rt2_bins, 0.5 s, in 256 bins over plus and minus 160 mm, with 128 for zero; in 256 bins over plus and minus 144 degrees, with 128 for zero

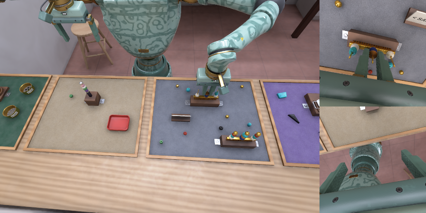R 373 -175 259, 0 0 -100, 0 -100 0, 110. L 487 312 86, -1 0 -100, -1 -100 0, 16. Base. Camera 881 168 657, -49 -7 -87, -6 100 -5

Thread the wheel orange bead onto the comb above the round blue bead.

0 128 128 128 128 128 128 0 128 128 128 128 128 128 183 128 128 128
